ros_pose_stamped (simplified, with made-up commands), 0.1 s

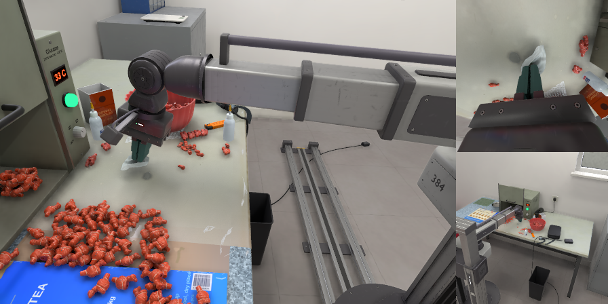R 735 -120 807, 24 -4 -97, 96 -14 25, 2. Camera 547 382 1148, 0 -84 -55, -100 -3 5
pose: {position: {x: 0.7353, y: -0.1202, z: 0.8069}, orientation: {x: 0.752, y: 0.648, z: 0.081, w: 0.094}}
gripper: {position: 0.0018}

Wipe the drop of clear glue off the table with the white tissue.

pose: {position: {x: 0.7351, y: -0.1201, z: 0.7791}, orientation: {x: 0.752, y: 0.647, z: 0.083, w: 0.095}}
gripper: {position: 0.0052}
